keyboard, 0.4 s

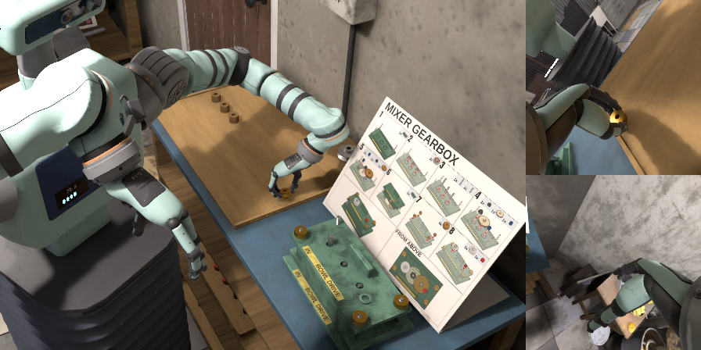R -116 536 487, 0 100 0, 80 0 -60, 81, tips 13 -10 103, 18 89 104, 3 90 105. L 51 974 1069, 0 100 0, 95 0 31, 20, tips 13 -22 104, 20 -54 106, 5 -55 105. Base. Camera 1848, 0 65 76, 100 0 0

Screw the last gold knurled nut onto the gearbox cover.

L> f7 x15
